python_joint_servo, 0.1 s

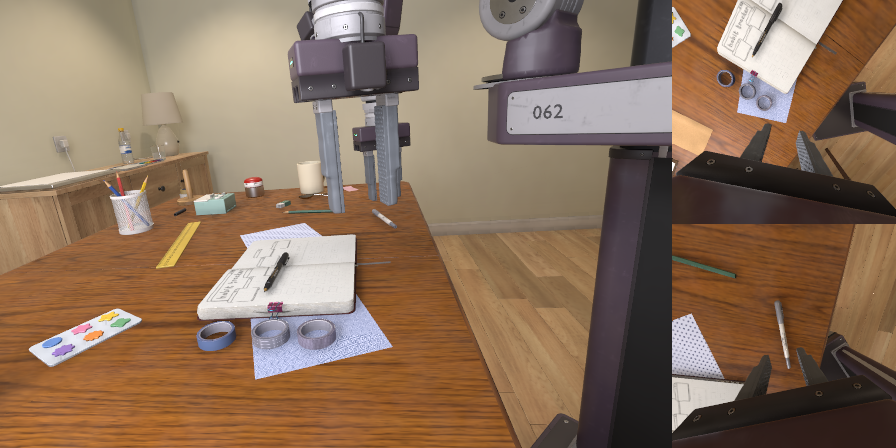R joints 88 40 128 -1 12 25, 68 -482 71, 0 1 -100, -92 38 1, 44. L joints -48 58 55 0 67 -66, 395 -191 165, -1 1 -100, -91 42 1, 44. Torso joints 656. Camera 647 89 250, -58 -76 -29, -78 63 -9
right.servo_j([1.540, 0.691, 2.237, -0.021, 0.217, 0.442])
right.gripper.move(0.044)
left.servo_j([-0.842, 1.019, 0.953, 0.004, 1.177, -1.160])
left.gripper.move(0.044)
torso.move(0.656)

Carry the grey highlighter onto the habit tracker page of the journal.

right.servo_j([1.541, 0.710, 2.255, -0.030, 0.172, 0.500])
left.servo_j([-0.849, 1.028, 0.945, 0.003, 1.164, -1.205])
